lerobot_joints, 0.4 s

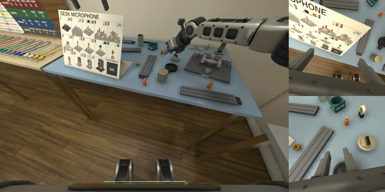R joints 99 27 -109 61 97 -40 11, 697 -146 90, 60 28 -75, 42 -91 0, 31. L joints 124 19 -107 43 113 -93 11, 603 198 310, 29 -6 -96, -21 -98 0, 110. Torso joints 295. Base. Head 0 50. Camera 115 -1 364, 65 0 -76, 0 -100 0
{"right_j1.pos": 99.0, "right_j2.pos": 26.6, "right_j3.pos": -108.9, "right_j4.pos": 61.1, "right_j5.pos": 97.1, "right_j6.pos": -40.3, "right_j7.pos": 10.9, "right_grip.pos": 28, "left_j1.pos": 123.9, "left_j2.pos": 19.2, "left_j3.pos": -107.5, "left_j4.pos": 43.2, "left_j5.pos": 112.6, "left_j6.pos": -92.7, "left_j7.pos": 10.9, "left_grip.pos": 100, "t1.pos": 295.5, "forward.pos": 0.0, "left.pos": 0.0, "turn_left.pos": 0.0, "pan.pos": 0.0, "tilt.pos": 49.9}

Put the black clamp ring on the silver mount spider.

{"right_j1.pos": 98.9, "right_j2.pos": 26.1, "right_j3.pos": -108.9, "right_j4.pos": 60.8, "right_j5.pos": 97.1, "right_j6.pos": -40.4, "right_j7.pos": 11.2, "right_grip.pos": 28, "left_j1.pos": 123.8, "left_j2.pos": 19.4, "left_j3.pos": -107.4, "left_j4.pos": 43.1, "left_j5.pos": 112.6, "left_j6.pos": -92.8, "left_j7.pos": 10.7, "left_grip.pos": 100, "t1.pos": 295.5, "forward.pos": 88.5, "left.pos": 7.7, "turn_left.pos": 10.1, "pan.pos": 0.0, "tilt.pos": 49.9}
